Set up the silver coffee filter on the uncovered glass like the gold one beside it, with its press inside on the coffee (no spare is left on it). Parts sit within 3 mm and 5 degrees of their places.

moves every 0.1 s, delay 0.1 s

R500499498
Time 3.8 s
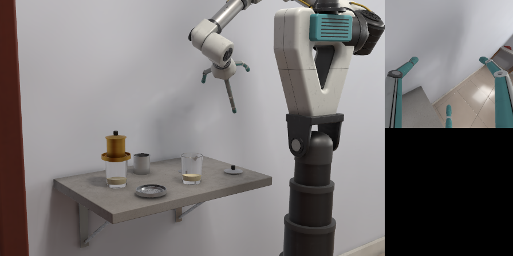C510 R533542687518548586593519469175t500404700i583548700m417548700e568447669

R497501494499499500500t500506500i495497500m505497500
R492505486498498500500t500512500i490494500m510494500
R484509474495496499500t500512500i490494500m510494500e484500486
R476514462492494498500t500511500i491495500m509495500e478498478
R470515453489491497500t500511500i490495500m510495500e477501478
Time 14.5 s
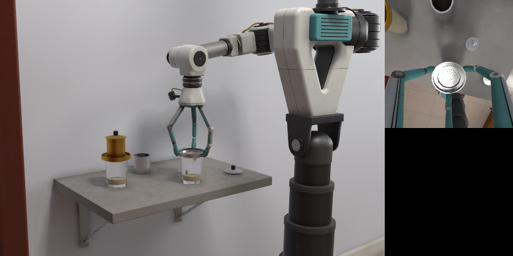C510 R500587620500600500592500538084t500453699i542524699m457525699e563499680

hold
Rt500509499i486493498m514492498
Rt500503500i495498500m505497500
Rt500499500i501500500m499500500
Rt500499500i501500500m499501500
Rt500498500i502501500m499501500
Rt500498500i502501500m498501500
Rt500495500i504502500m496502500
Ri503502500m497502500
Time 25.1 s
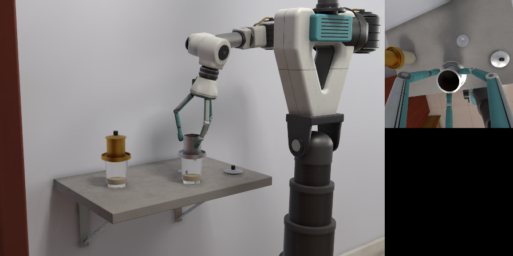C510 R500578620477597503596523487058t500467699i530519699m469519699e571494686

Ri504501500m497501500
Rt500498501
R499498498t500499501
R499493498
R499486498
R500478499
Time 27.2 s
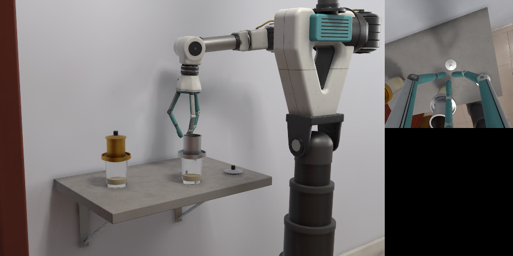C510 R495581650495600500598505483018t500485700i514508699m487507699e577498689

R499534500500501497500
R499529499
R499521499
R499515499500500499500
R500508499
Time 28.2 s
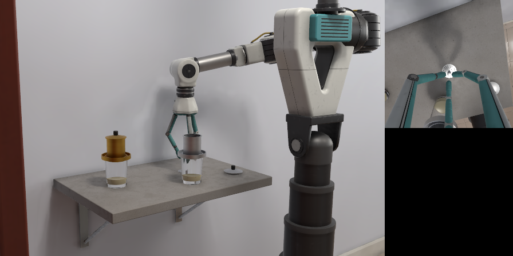C510 R494598652500600500598500482018t500484700i514508699m487507699e574507687

R500514499
R500513499
R500508499
hold
hold
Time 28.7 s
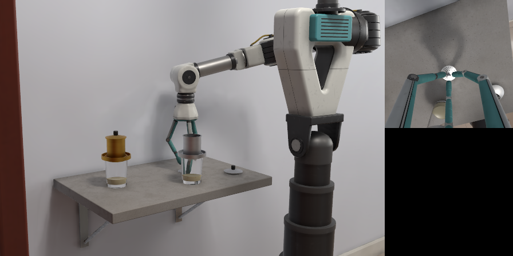C510 R495603652500600500598500482018t500484700i514508699m487507699e574508686

Rt500503500i498499500m502499500
Rt500505500i496498500m504498500
Rt500505500
Rt500505500i496498500m504498500
Rt500506500i496498500m504498500
Rt500503499i496498499m503498499
Rt500508496i490494495m510494495
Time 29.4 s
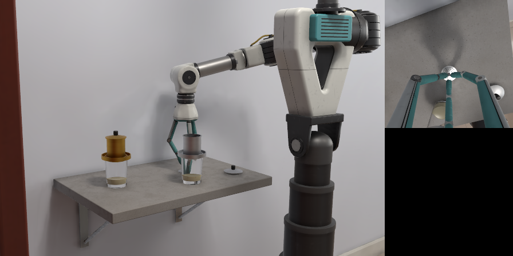C510 R495603652500600500598500482010t500490700i510506700m490506700e574509686

Rt500512494i484490492m516490492
Rt500513494i483489492m517490492
Rm516491493
hold
Rt500512496
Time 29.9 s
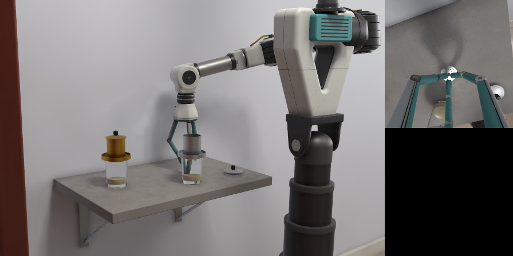C510 R495603652500600500598500482007t500491698i509506699m491505699e574509686

hold
hold
R500490499
R500479498
R500463498
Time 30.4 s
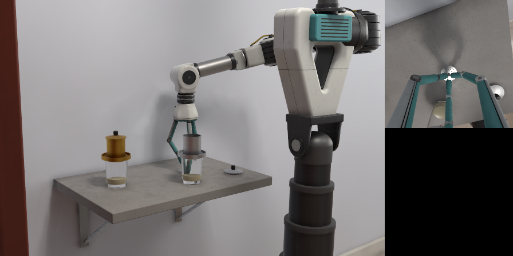C510 R495602652500600500598500482007t500491699i509506699m491505699e574508687

R500451497
R501443491
R502439484
R504439475
R505440469
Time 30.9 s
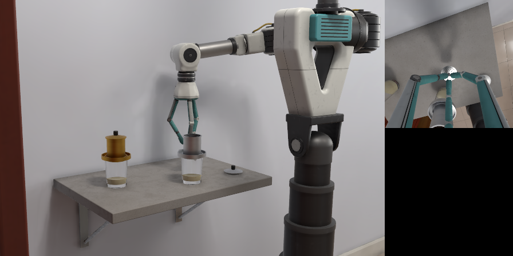C510 R495582649500600500598500482007t500491699i509506699m491505699e574498688

R506443463
R506449459
R508460453
R508474449
R508494453
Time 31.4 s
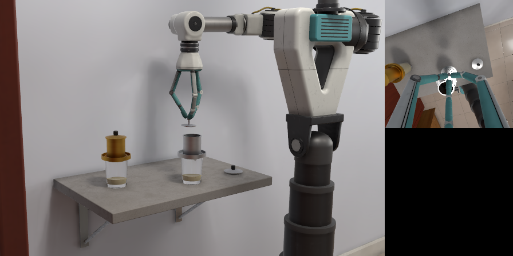C510 R497560636500600500598500482007t500491699i509506699m491505699e570485685

R506510462
R504519476m517492493
R502518487
R501512494
hold
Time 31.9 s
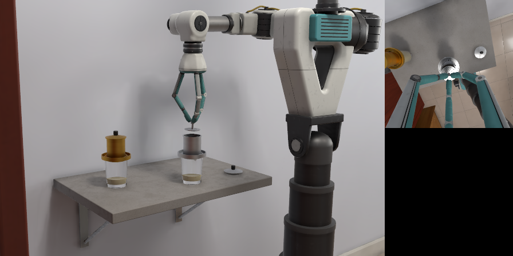C510 R500561619500600500598500482007t500491699i509506699m491505699e564486681

hold
hold
hold
R499501500
R499503500
R499507500
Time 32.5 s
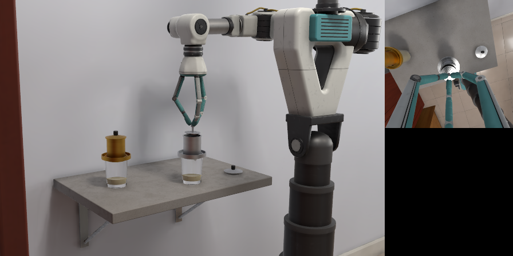C510 R500563619500600500598500482007t500491699i509506699m491505699e564487681

R500510499
R500513499
R500515498
R499516499
R499515498
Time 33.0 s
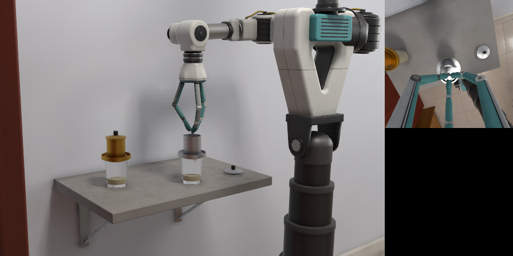C510 R500569620500600500598500482007t500491699i509506699m491505699e564489681

R500513499
R500510498
R500506499t500511497i482490492
hold
hold
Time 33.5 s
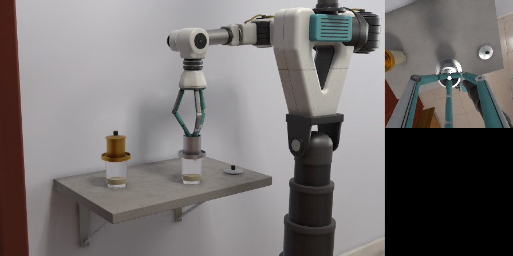C510 R500574620500600500598500482007t500491699i509506699m491505699e563493681

hold
Rt500508497i487492494m513494495
Rt500503499i495497498m504498498
Rt500499500i501500500m499500500
Rt500499500i501501500m499501500
Rt500498500i501501500m499501500
Rt500498500i502501500m498501500
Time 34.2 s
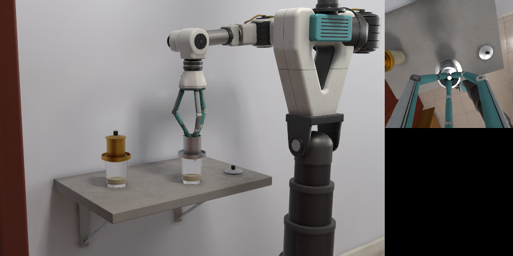C510 R500574620500600500598500482011t500489699i511507699m490506699e564493681

Rt500498500
Rt500497500m499500500
Rt500498500
hold
R499498499
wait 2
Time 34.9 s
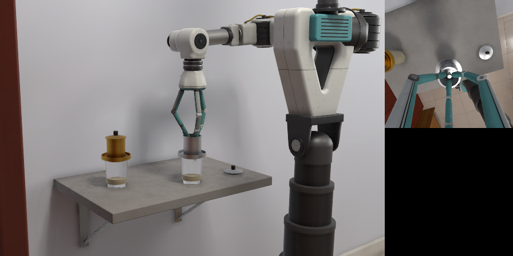C510 R500573620500600500598500482016t500486699i513508699m488507699e564493681

R500499498
hold
Rt500499500m499501500
hold
R500495499
R500486499
R504480502501501501500t500498500i502501500m498501500
R511478507501502503500
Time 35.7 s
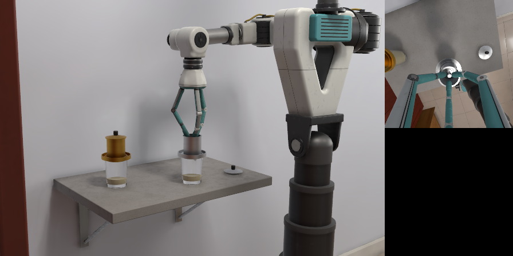C510 R500572620500600500598500482017t500485699i513508699m487508699e564492681

R523485515502504504500t500498500i502501500
R536497524502506506500
R544510531503508508500e554499530
R548521533503509509500e561504530
R547529532503510510500
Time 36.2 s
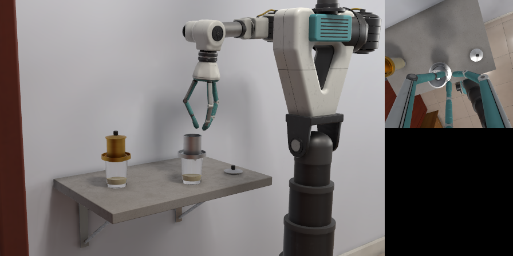C510 R510568628493600503597508475022t500483699i515509699m485509699e577488689

R545535530503510510500
R542540528504510510500
R538543525504509509500
R532543521503508508500
R525541516503507506500
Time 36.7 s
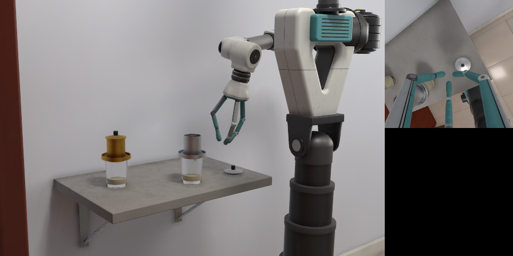C510 R529583642478597510589524462022t500483699i515509699m485509699e603495699

R517535510502505504500e526519502
R509527505
R503517501501501501500
hold
hold
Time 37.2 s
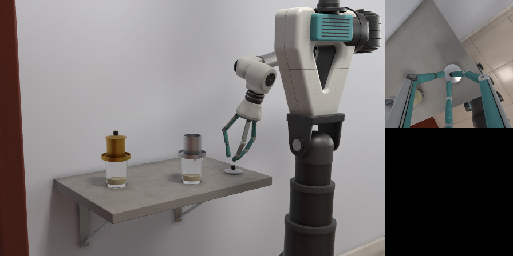C510 R536598647473595514585531457022t500483699i515509699m485509699e613503700

hold
R500499499
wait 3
R499507499
R499514499
R500517499
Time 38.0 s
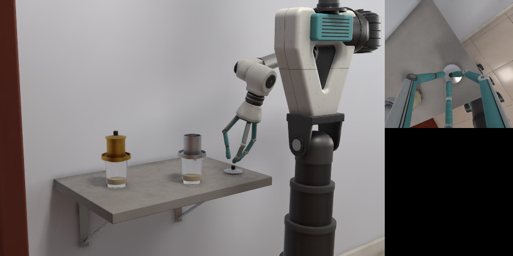C510 R536599648473595514585531457022t500483699i515509699m485509699e613504700

R500515499
R500510498
hold
hold
R500499499t500503500i498499500m501499500
